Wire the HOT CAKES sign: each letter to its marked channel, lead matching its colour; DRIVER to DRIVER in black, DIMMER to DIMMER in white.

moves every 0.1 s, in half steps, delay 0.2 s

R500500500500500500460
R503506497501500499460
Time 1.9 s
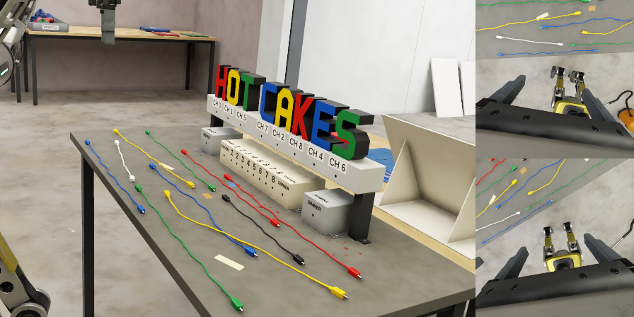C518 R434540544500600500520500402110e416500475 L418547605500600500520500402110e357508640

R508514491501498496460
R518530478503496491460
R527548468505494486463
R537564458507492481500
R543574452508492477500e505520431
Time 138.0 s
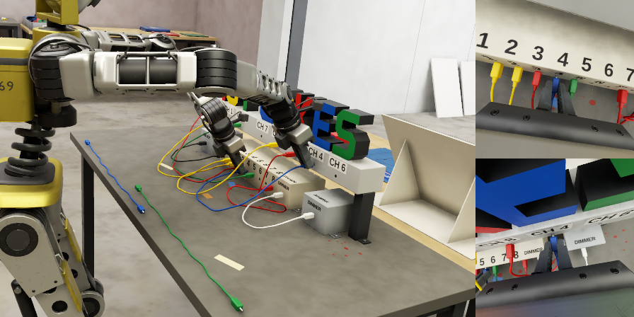C518 R559611565548585524546500411012e495546494 L519638619543587523546500411012e449556650

R526500513 L529500516
hold
hold
hold
R510500504 L510500507
R499500499 L499500499
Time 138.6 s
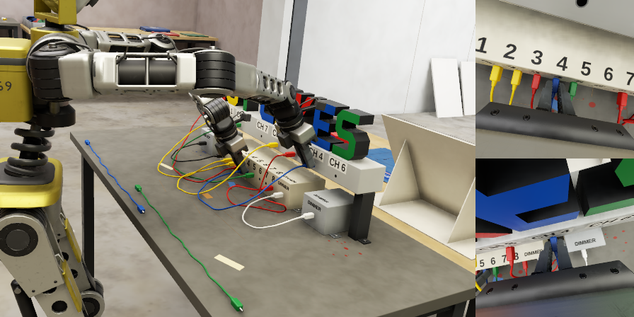C518 R560611566546585523546499411012e495546496 L520638619542588523546500411012e450556649

R496500499 L496500499
hold
hold
R497498500500500500512 L497500500500500500512
hold
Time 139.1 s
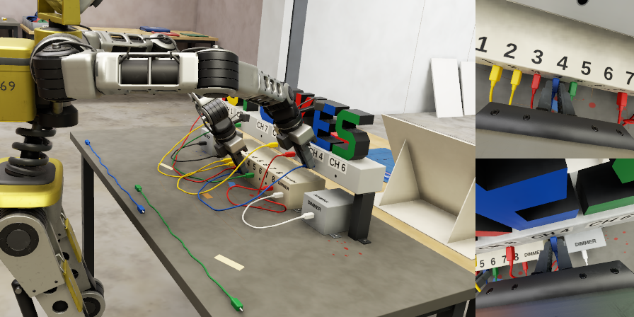C518 R560611565548584525546500411012e496545493 L520638619545586523546500411012e449556650

R499498499
hold
L500498500
R497494497 L497494497
R491488495 L493488496
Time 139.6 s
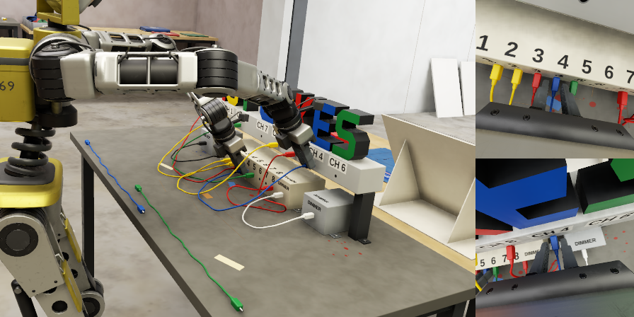C518 R559611565548584525546500411024e495545493 L519638619545586523546500411024e449556650

R477480487500504500500 L481478491500496500500
R463474478500508500500e492466468 L470468485500490500500
R442472468500516500500e489458462 L454460476500484500500
R429476455501522501497 L440454471500476500497e500472500
R428488440501526501500 L427460464500470500500e507472490
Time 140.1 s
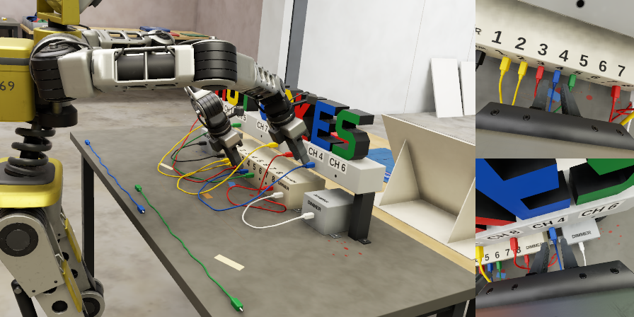C518 R551606561550584522540500408024e494539486 L513631616543586526552500415024e448552652

R434498427500530503500 L421466458500466500500e511480486
R447514414500532503500 L417478457500464503500
R461518405500532503500 L421482456501464501500
R469526399499532501500 L427492458501464501500
R476528400499532501500 L435496464500464500500
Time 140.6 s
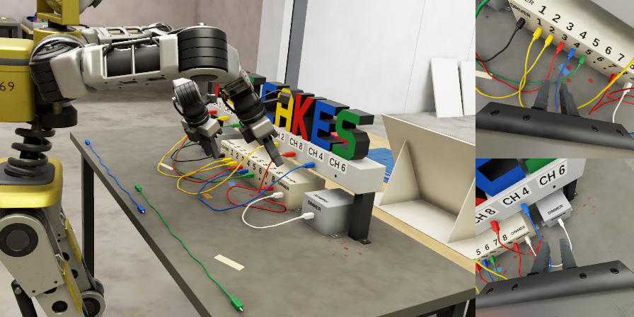C518 R536605543553584510517501402021e490534474 L494623607534586537573500432021e450548649

R476528406500534503500 L444498472500464500500
R476528412500534503500 L453498474500464500500
R476526417499536501500 L457500476499466501500
R477526420499538501500 L461500477499466501500e516502468
R475526421501538501500e475528457 L460502478500464500500e516486466
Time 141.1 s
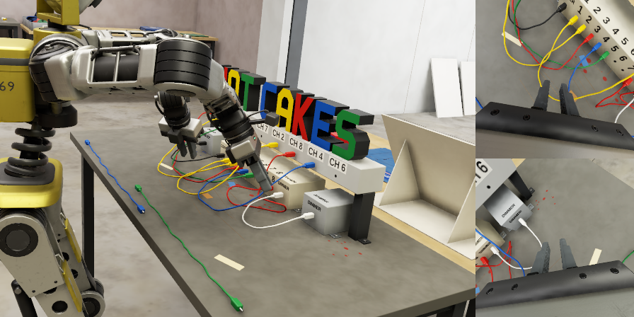C518 R528613515552585492483501401021e482540455 L477622597519587546593500462021e456552640

R475526419501538501500 L458500477500464500500e516482466
R475524419499538501500 L460502476500464500500e515484467
R475524421499538501500 L461506477500464500500e512496473
R474526423500538503500 L460512478500464500500e511498474
R474528423500538503500e464532463 L458516477500464500500e512500470
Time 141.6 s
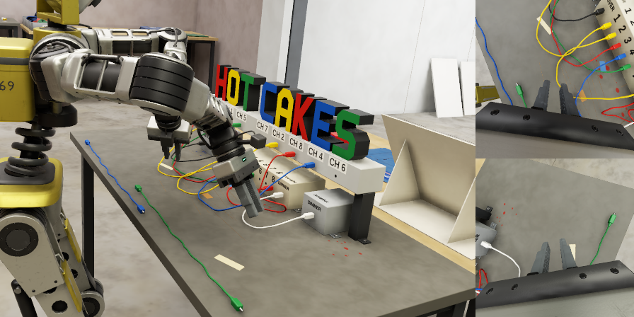C518 R521620494545585475449501414021e475545445 L466622591503586550600500495021e460549631

R475528421500538500500 L460522476500464500500e509510476
R474532420500538500500 L460528476499466501500
R474530423500538503500 L458530477499466501500
R474530426500536503500 L460528478500466500500
R480532428500532500500 L464530485500470500500
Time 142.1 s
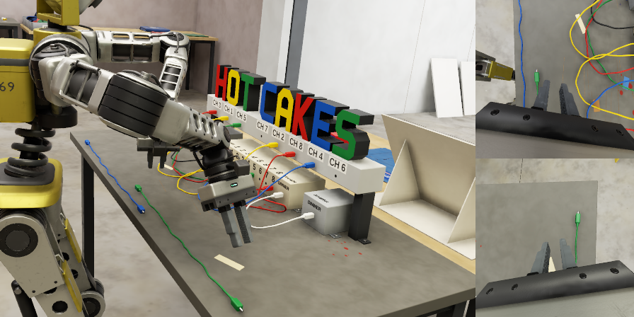C518 R514628473532586461423501437021e465552436 L455629585486587548596500527021e462553625

R485532434500526500500 L466530495500478500500
R494528445500518500500 L472528506500486500500
R500526456500510500500 L478524515500492500500
R503520470 L486518515
R504512484 L492510509
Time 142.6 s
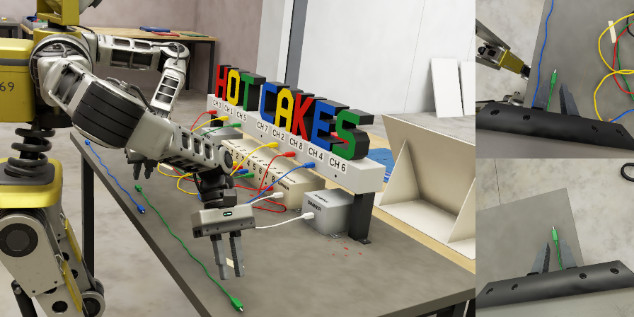C518 R511636457523587455411500455021e458554432 L447636585478586545589500545021e462559626

R503504494500500500500 L496504504
R501502499 L499502504
hold
L500500500
hold
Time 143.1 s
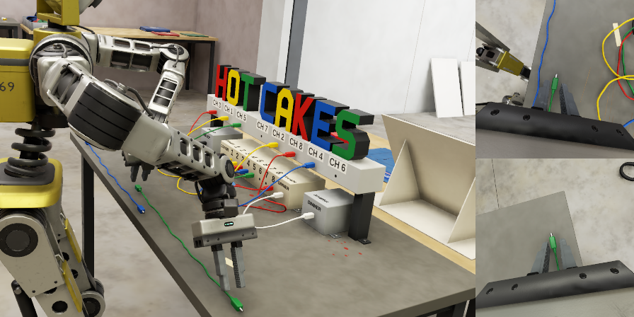C518 R512638455523586455411500455021e458555431 L445638586478586545589500545021e461560627

hold
R510514498 L500514506500498500500
R514526497500498500500 L502528510
R511530497 L500532508500498500500
R503528500 L499526504
R500520500 L500520500
R500512500 L501512499
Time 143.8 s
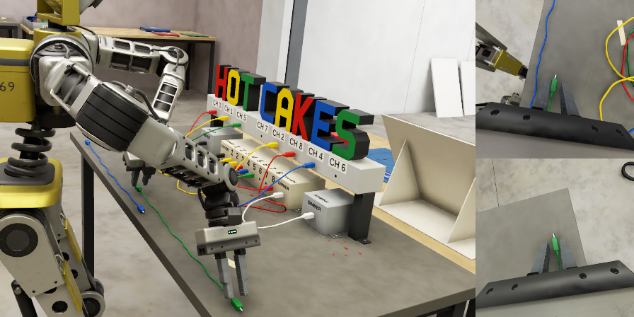C518 R514643454523586455411500454021e461556434 L445643588477586545589500546021e461563627

R500506500
R500502500
hold
R500500500500500500479 L500500500500500500479
hold
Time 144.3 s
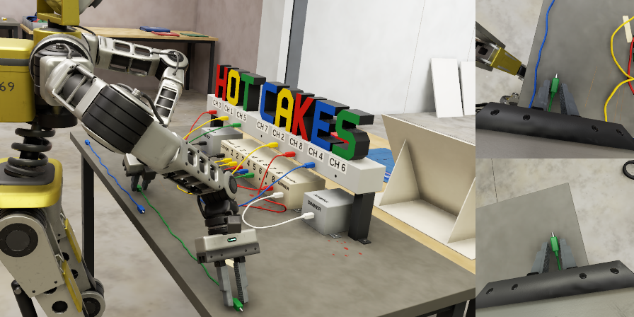C518 R514645454523586456411500454021e462556434 L446645587477586545589500546021e461564627

hold
hold
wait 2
R500492503500498500500 L501492499500502500500
R499482504500494500500 L503482497500506500500
R500468508500490500500 L507466496500512500500
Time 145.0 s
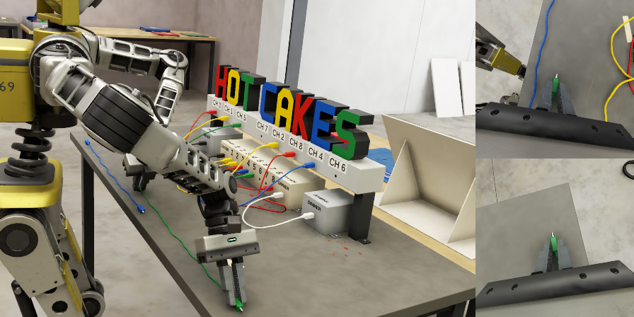C518 R514645454523586456411500454012e462556434 L446644587477586545589500546012e461564627

R503458514500484500500 L513452495500518500500
R509452528500478500500 L525444499500526500500
R518448539500474500500 L535444503500532500500
R527450553499470501500 L545448507500534500500
R534454563499468501500 L551452510500536500500
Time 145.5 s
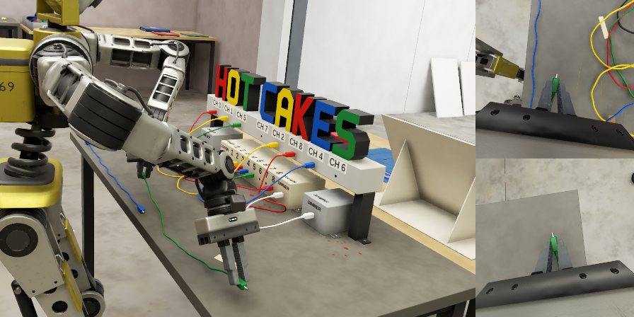C518 R516633460531587460420500440012e458554431 L451632587486587548596500527012e462555626

R534458568500466500500 L554456513500538500500
R536458570501464499500 L554460513500538500500
R537464568500464500500 L555468511500536500500
R539470570500466500500 L555478511500536500500
R537478568500466500500 L555490511500538500500
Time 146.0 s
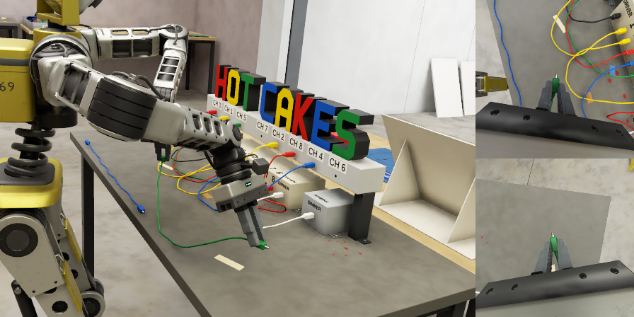C518 R524623476541586470441500419012e463552435 L464621589502587550600500497012e461546628

R536482570500466500500 L555496511500538500500
R536488570500466500500e536486534 L554500510500538500500
R536492570503466500500 L554500510500538500500
R536492570501464499500 L554500510500538500500
R535494571500464500500 L553498508500538500500
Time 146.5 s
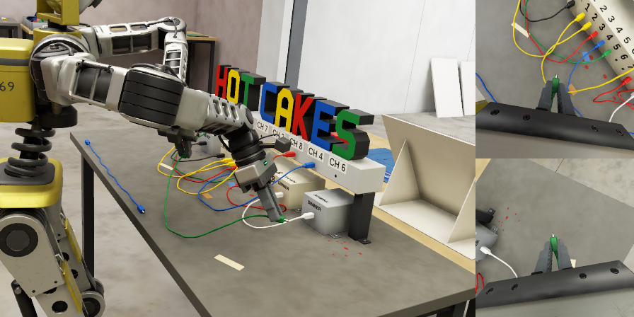C518 R535618497548587486472500404012e475548444 L480619592520587546591500459012e459541632

R535492571500466500500 L553498508500538500500
R533490570500466500500 L554496510500536500500
R533486570500466500500 L553494508500536500500
R533484570500466500500 L553492508500538500500
R533480570501466499500 L553494508499538499500e486488520
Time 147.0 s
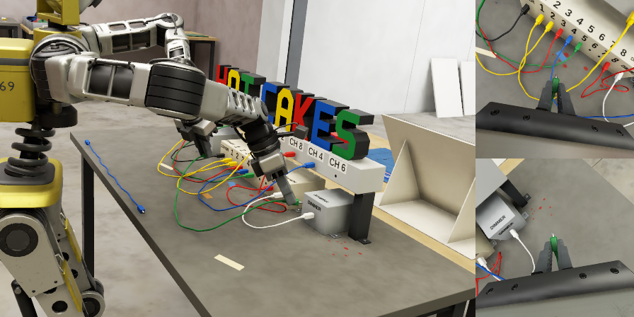C518 R544615516550587502504499400012e483547454 L494619595534587536572501431012e456539637

R533480570501464499500 L551498510499536499500
R533478567500466500500 L550514511500528500500
R534480566500468500500 L548532513500522500500
R534486560500472500500 L546550516500514500500
R535494550500478500500 L544560520
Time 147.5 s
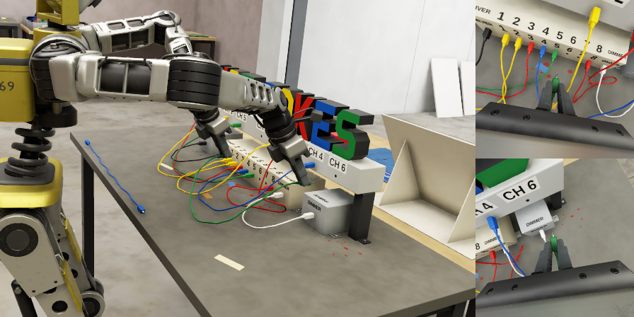C518 R554610534547587518535500406012e489546466 L508621598543587524549500413012e455539640

R535502536500486500500 L540554519
R530508523 L536538517
R523506513501498499500 L524522512
R514504505 L514510508
R507504501 L507504504
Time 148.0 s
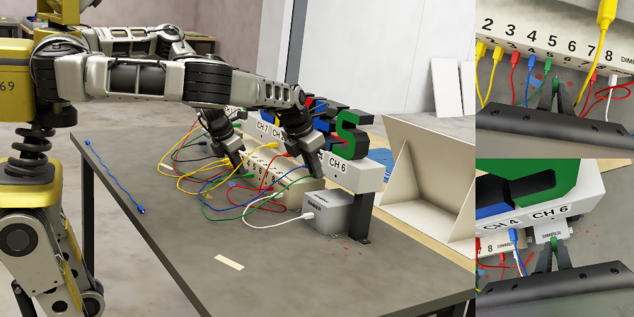C518 R562610543544587523546500411012e493548476 L518633602544587523547500412012e457548638

hold
hold
hold
R511500500 L513500504
R521502501 L526500508
R517504502 L528506499500502500500
